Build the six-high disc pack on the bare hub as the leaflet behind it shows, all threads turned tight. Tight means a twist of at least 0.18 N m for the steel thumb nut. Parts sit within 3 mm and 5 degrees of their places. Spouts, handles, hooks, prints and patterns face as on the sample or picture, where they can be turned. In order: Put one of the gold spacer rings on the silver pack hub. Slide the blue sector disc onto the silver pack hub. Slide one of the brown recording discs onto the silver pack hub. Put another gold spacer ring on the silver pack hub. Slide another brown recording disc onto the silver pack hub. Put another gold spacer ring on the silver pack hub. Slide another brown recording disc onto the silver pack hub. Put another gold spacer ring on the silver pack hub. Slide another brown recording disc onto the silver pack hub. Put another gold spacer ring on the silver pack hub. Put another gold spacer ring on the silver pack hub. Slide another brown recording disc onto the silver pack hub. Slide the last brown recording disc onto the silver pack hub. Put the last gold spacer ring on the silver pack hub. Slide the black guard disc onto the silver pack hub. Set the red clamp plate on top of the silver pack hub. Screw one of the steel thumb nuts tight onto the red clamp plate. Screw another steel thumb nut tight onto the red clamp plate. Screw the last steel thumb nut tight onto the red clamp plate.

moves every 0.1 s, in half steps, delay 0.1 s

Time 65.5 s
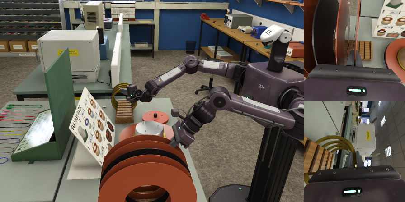C526 R452671638424509565487401499009e565621628 L513651444437577493492503600001e629612435

R506442501 L504434502
R509434498498500501500 L507416502
R510436493496500501500 L505410504501500504500
R512446483489500498500 L504424515509500506500
R516460478482500499500 L504446529518500507500
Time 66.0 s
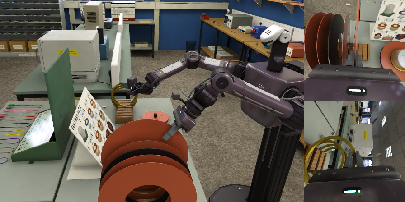C526 R453658637424511564486401501009e567615632 L513633445437577493492503600001e627604440

R521468472476500498500 L504466539526498508500e501492502
R525472467473500497500e503490500 L507478550533498511500e508496491
R527474463472500499500 L509488556536500508500e512514486
R527476460469500498500 L511498559536500508500
R527480460468500497500 L508504561537500510500
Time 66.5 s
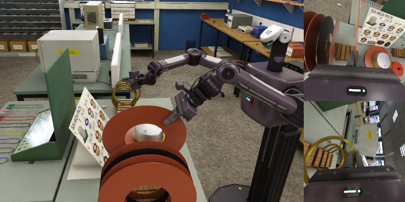C526 R458649629424528559483404524009e570611636 L514625457432573512492476597001e629602438

R527482460468498497500 L508506564537500510500
R529484459468498497500 L509508566538500507500
R529482459468500497500 L509512566538500507500
R528482457466500498500 L510516564539500509500
R528484454466500498500 L510522564539500509500
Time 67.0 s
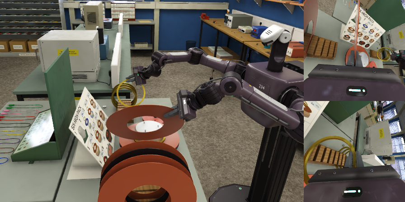C526 R465645618425547547480417552009e571610638 L515628475428559535494443582001e633615433

R529484456468500497500 L509530566538500507500
R531484455468498497500 L510538567536500505500
R531484455466498498500e500490500 L511548569536500505500
R528486454466500498500e506482501 L513556568538500504500
R528490454468500497500e504482499 L510562564537500503500
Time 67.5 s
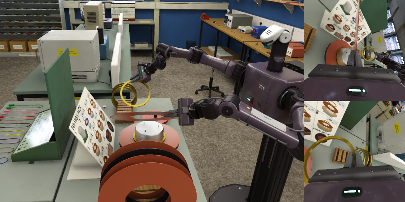C526 R472641605427562528477438575009e572609640 L517638494424539553497418557001e637632430

R530494450469498495500e503490500 L510566564535502504500
R530502450469498495500e506490505 L510566564535502504500
R529510449470500497500e506492505 L511566562534500502500
R530524446472500499500e505498506 L510566560534500502500
R530536443473498497500 L510564554532500503500
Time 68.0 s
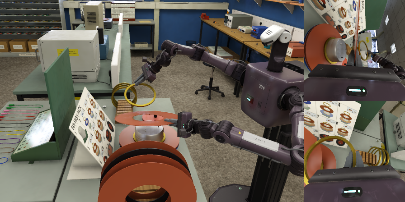C526 R479642591429570508475464590009e574606642 L519657511424518562499403526001e640650433

R529548441475498496500 L509564548530500503500
R528558440478498497500 L508558541524500502500
R528562440479498498500 L506552528517502502500
R528564440480500497500 L506544515510502503500
R528564444483500498500 L505536506
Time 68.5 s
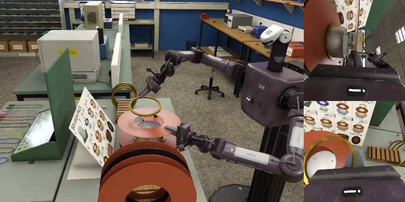C526 R486657575430571492474485595009e574612644 L520675524424501565500400502001e640666442

R526562448484498499500 L503532500e496510511
R521556457486498498500 L503524498e496506508
R516550468489498498500 L504520499503500500500e496508508
R511542482 L503514500
R505534496 L503510500502500503500
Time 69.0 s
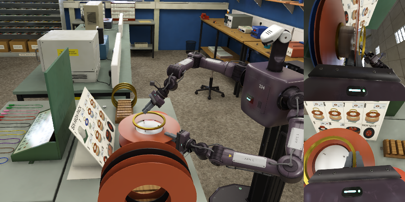C526 R492675562432571482473499596009e572620643 L520684524424501565499400500001e640670444

R503526500
R503520500497500500500
R504512499
R504506499
R504502499
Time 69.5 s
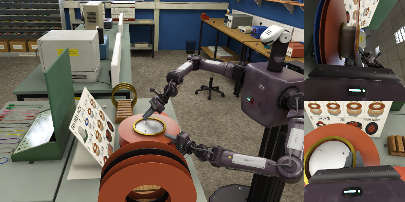C526 R492682562432571481473499596009e572622643 L520686525424500565500400500001e640670444

hold
hold
R503498500500500500515
hold
hold
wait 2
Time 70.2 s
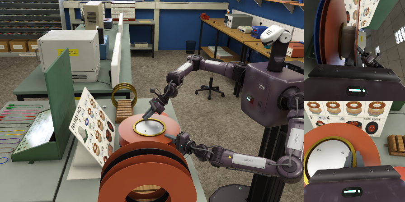C526 R492683562432571481473499596018e572623643 L520686525424501565499400500001e640670444

hold
hold
hold
R504492499 L503496500
R503486500 L503498500
R503478500 L504504499502500503500
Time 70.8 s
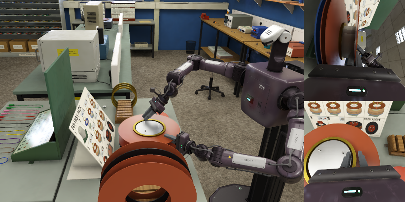C526 R492682562432571481473500596024e572623643 L520686525424501565499400501001e640670444

R504472505 L503510498501500502500
R501466514 L503518500500500500500
R501464524 L503520500500500500500
R500470537 L503522500500500500500
R499476546 L503516500500500500500
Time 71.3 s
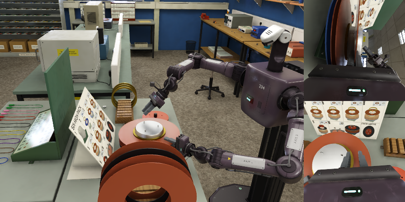C526 R491674566432571481473499596024e573621645 L520692524424505565496400503001e640671445

R501480544 L503508500
R501482539e518494521 L503504500
R500488527e508494511
R501492514e506496505
R502496506
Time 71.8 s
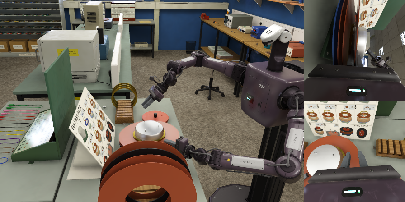C526 R491670577432571481473500596024e579619653 L520695525424506565495400504001e640671446

hold
L503494498
hold
hold
hold
L502496499500500500514
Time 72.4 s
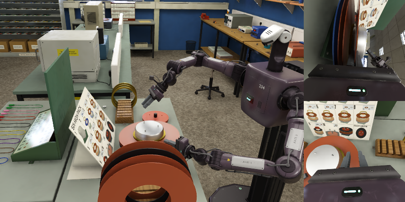C526 R490670577432571481473500596024e579619653 L520695525424506565495400504001e640671446

hold
hold
hold
L504500499
hold
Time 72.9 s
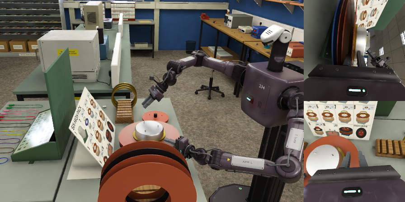C526 R491670577432571481473500596024e579619653 L520694525424506565495400504016e640671446

hold
hold
R502498503504500502500 L511498492
R497498510508500501500 L521498485
R490498520518500501500 L531498475
R483500530528502504500 L541498465
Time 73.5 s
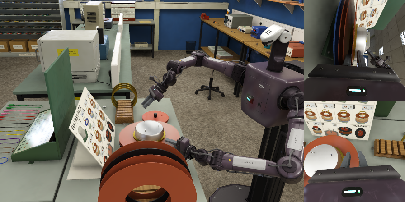C526 R490670578432571483473497596024e579619653 L522695523424506565495400504016e642671444

R479502538534502505500 L551502455e542480466
R476502545536502505500 L557506450499500498500
R473500550538502504500 L552500446492500499500
R471500551537502503500 L543492443483500500500
R469502553535500504500 L530480443473502497500
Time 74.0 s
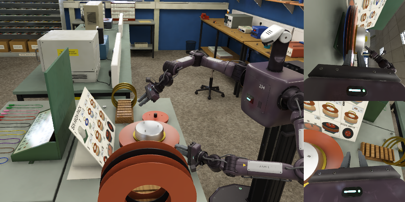C526 R483671589429570506474466590024e575617647 L535695511424509564494400507015e654665435

R468502554536500505500 L519466441468504497500
R468500554536502505500e484490472 L510456440465504496500
R469500555536502505500 L506448441465502496500
R469498555536502505500 L503442440465502496500
R469500555537502503500 L500440440462502496500
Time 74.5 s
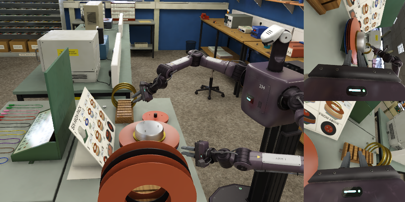C526 R473672604426561530477436573024e571615641 L540686495426530560492407536015e662649426

R468500554535502504500 L498438440462502496500
R469500553535500504500 L498436440465504496500
R470498554536500505500 L496434438465504496500e481456494
R469496553536500505500 L496434438462502496500
R469498553535502504500e485504466 L495434436462502496500
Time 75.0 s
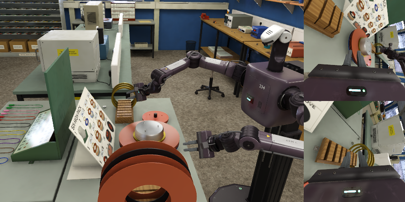C526 R464672619425544549480414547024e569616636 L539669478429551548491425566015e661637423

R471498551535502504500e485504464 L495434439465502496500
R473496550536500505500e487512472 L494434438465502496500
R475496551536500505500e492524483 L494434438462502496500
R479496548534500505500e492526486 L493436440462502496500
R483496545530500503500e494524489 L492440442464502495500
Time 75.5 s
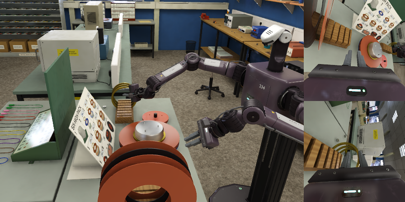C526 R455672633424521562484402515024e566618630 L537651460432567528490453588015e653626424

R490496540520500503500e499518496 L492444442465502496500
R495496536511500502500e502516506 L490448443463502497500e466446515
R499496533e503512510 L485458446463502497500e470438517
R502498526e503510508 L480470450465500496500e474442519
R501498519e502510506 L472492459470500497500e470458520
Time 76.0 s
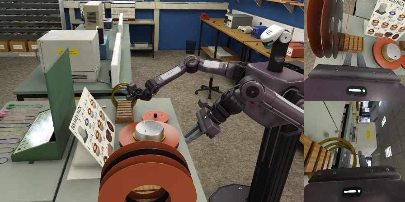C526 R451671644424509565486401498024e566622632 L533636444435576505491486599015e645613427

R501498512e501510502 L462514469479500498500e466482518
R504498505 L452542479489500498500e459504518
L449560488e458516517
L454558492e464522515
L462548496500500503500e467526512
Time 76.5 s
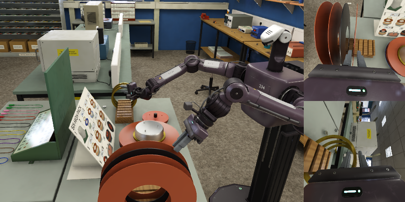C526 R451672647424510564486401498024e567622635 L521643436437577492492503600015e636609432

L474534499
L484522499
R503498500 L494510499
hold
hold
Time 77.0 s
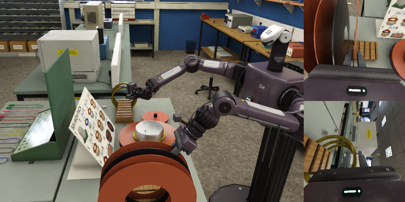C526 R451672647424510564486401499024e567622635 L514652435436576492492503600015e631613434

hold
R504496499500500500476 L503498500500500500484
hold
hold
R503498500
hold
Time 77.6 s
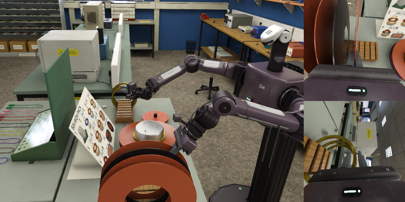C526 R451672647424510564486401499014e567622635 L514652435436576492492503600002e631613434

hold
hold
hold
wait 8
R504490502 L504488502
R504478502 L504472502
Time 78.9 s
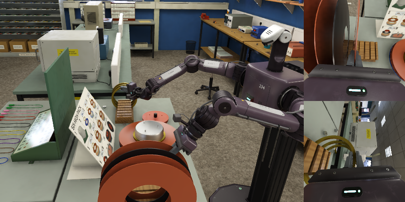C526 R451671647424509564487401498009e567622635 L514652435436576492492503600001e631613434

R504458499 L502448503
R506444498 L504430505
R508436497497500502500 L505416504499500506500
R508436491493500500500 L504410505502500506500
R513446480487500500500 L503424518509500506500
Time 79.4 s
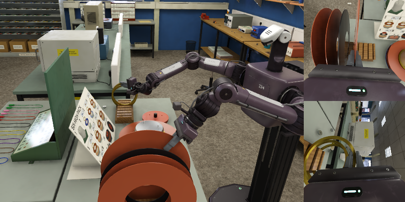C526 R452659646424511564486401500009e570616639 L514636436437577492492503600002e628604438

R518460474482500499500 L503446530518500507500e495474514
R521470467476500498500 L504468542526498508500e506486501
R524474462473500497500 L506480552532498509500e508506491
R527478455472500499500 L508492558534500509500
R528480454469500498500 L508500561537500510500
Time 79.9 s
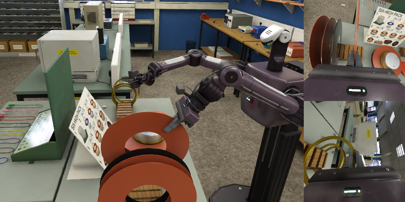C526 R455651639424524560484403518009e572614643 L514626445434575506491484598001e629601438

R529482451468500497500e494496489 L509504566537498510500
R529484451468500497500 L508508568537498510500
R530482450468500497500 L508510568537500510500
R530484450468498497500 L508512568539500509500
R529484449466498498500 L508516571539500509500
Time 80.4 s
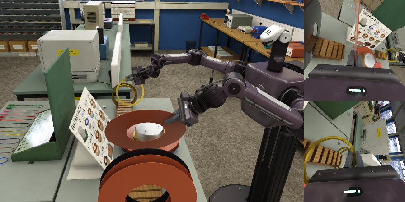C526 R463647626425544550481414547009e573614643 L515628464428563530493450586001e634613432

R530486450466500498500 L508520574536500508500
R529486449468500497500 L509526573536500508500
R529486449468500497500 L510532574538500507500
R530486446466500498500 L510544574539502506500
R530488446466498498500e496492495 L512552576538502504500
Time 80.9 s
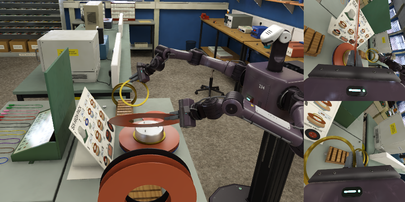C526 R470643612426559532478433571009e572614643 L517636484424544549496422563001e638629429

R531490447468498497500e502488499 L512558576538500504500
R531492447468498497500e503486500 L510562577536500505500
R530498446468498497500e503484500 L510566574535502504500
R529506441469500495500e506482501 L510566574535502504500
R530520440472500496500e503490500 L510566570534502502500
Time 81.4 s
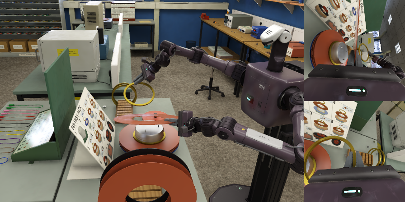C526 R478642597428568511475459588009e574610644 L519653505424522561498405532001e641647431

R529532439473498497500e498508501 L510564564532502503500
R528546437476498498500e494522499 L509560556530500503500
R530554436479498498500e492524496 L510558550524500502500
R530558436479498498500 L507552532517502502500
R528562437480498497500 L505544516510502503500
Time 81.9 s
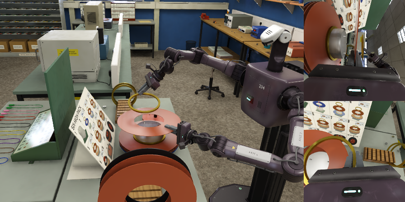C526 R485655578430571493474484595009e574614645 L520673523424503565499400503001e640667442

R526564441483500498500 L505536506505500504500
R524562445484500499500 L504530502
R521558455487498500500 L503526500504500502500
R518550467490498500500 L502518499e496504508
R511542482 L504512499
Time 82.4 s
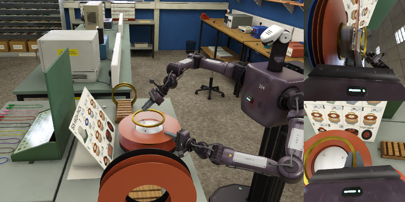C526 R491671564431570483473497596009e572621643 L520683524424501565499400501001e641670444

R506532495497500500500 L503506498
R504526499 L503502500
R504520499 L503496500504500505500
R504514499
R503508500
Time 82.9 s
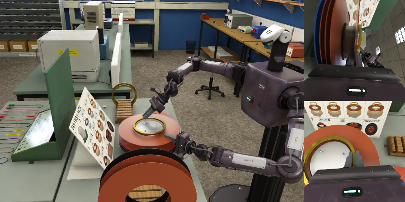C526 R492681562431570481473499596009e572625643 L520686525424500565500400500001e641671445

hold
L503496500
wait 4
L504494499
hold
L503494498
hold
hold
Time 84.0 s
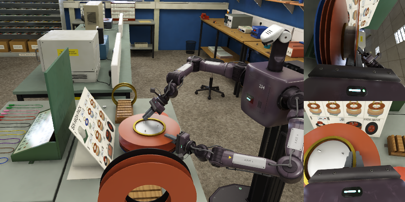C526 R492682562431570481473499596009e572625643 L520686524424500565500400500001e641671445

hold
R504498499500500500515
hold
hold
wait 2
L503490500
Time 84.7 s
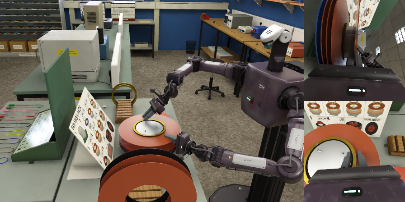C526 R492682562431570482473499596024e572625643 L521686524424501565499400501001e641670445

hold
hold
R503492500 L503494500
R503486500 L503496500
R503478500 L503500500
R504472505 L502506499502500503500
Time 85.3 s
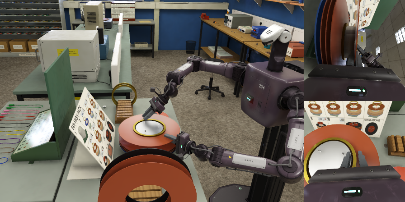C526 R492681562431570481473499596024e572625643 L520686524424501565499400501001e641670445

R501466514 L502512499500500500500
R501464524 L504514499499500498500
R502470536 L503510500500500500500
R501474544 L503510500501500502500
R499480546 L503506500501500502500
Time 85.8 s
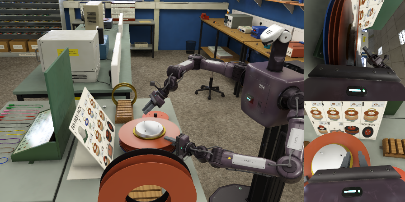C526 R491673567431570481473499596024e574623647 L520690524424505565496400503001e640671445

R500484540 L503502500
R502488526
R501492514
R502494506
hold
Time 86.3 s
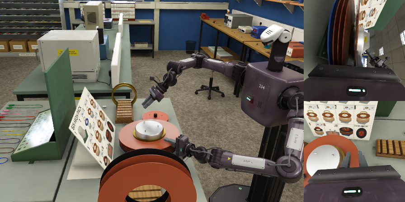C526 R491670577431570481473499596024e579622653 L520692525424507565495400504001e640671445

hold
hold
L503496498500500500514
hold
hold
